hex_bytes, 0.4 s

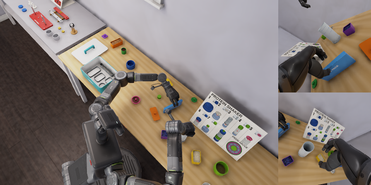R 268 1127 437, 0 100 0, 93 0 36, 40, tips 15 20 124, 24 74 125, 6 75 125, -10 40 66, -21 39 60. L 269 1347 757, 34 92 -20, -40 34 85, 40, tips 15 -20 124, 24 -74 125, 6 -74 125, -10 -40 66, -21 -39 59. Base. Camera 1435, 0 84 54, 100 0 0

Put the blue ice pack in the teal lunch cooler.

8008008008008008009648008008008008008008008008008008008008008008008258448A5800800800B077FF7B97FF80083A7FF80083B806800800800800800800800800800
